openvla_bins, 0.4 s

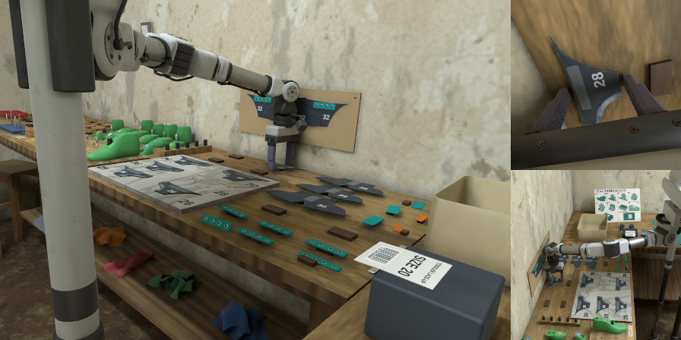R 78 -20 1164, -6 97 25, -67 14 -73, 76. Base. Camera 280, 6 -97 -24

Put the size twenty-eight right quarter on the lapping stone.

128 129 129 129 128 130 127 128 128 128
